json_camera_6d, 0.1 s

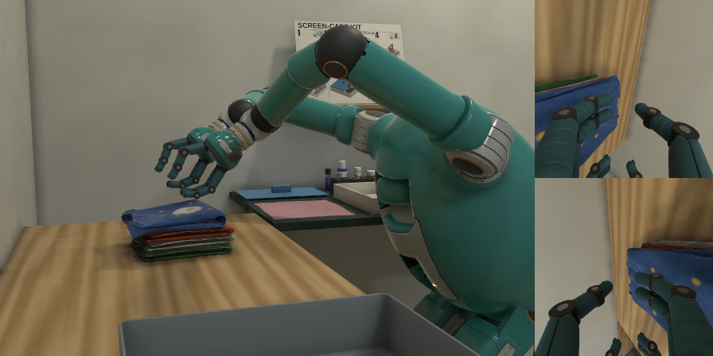R -232 -8 1375, -72 63 -29, 55 77 31, 30, tips 0 -24 146, 12 22 147, -12 23 146. L -183 9 1259, -77 61 -17, -53 -77 -37, 30, tips 0 24 146, 12 -23 147, -12 -23 147. Base. Camera 357, 0 -99 -14
{"right": {"position": [-0.232, -0.008, 1.375], "rotation": [-0.416, -0.067, 0.907, 0.552, 0.774, 0.310], "gripper": 0.030, "thumb": [0.000, -0.024, 0.146], "index": [0.012, 0.022, 0.147], "middle": [-0.012, 0.023, 0.146]}, "left": {"position": [-0.183, 0.009, 1.259], "rotation": [0.353, 0.194, -0.915, -0.528, -0.767, -0.366], "gripper": 0.030, "thumb": [0.000, 0.024, 0.146], "index": [0.012, -0.023, 0.147], "middle": [-0.012, -0.023, 0.147]}, "base": [0.000, 0.000, 0.000]}

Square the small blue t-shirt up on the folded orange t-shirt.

{"right": {"position": [-0.232, -0.008, 1.375], "rotation": [-0.416, -0.067, 0.907, 0.552, 0.774, 0.310], "gripper": 0.030, "thumb": [0.000, -0.024, 0.145], "index": [0.012, 0.023, 0.146], "middle": [-0.012, 0.023, 0.146]}, "left": {"position": [-0.183, 0.009, 1.259], "rotation": [0.353, 0.194, -0.915, -0.528, -0.767, -0.366], "gripper": 0.030, "thumb": [0.000, 0.024, 0.146], "index": [0.012, -0.022, 0.147], "middle": [-0.012, -0.023, 0.147]}, "base": [-0.045, -0.002, -0.001]}
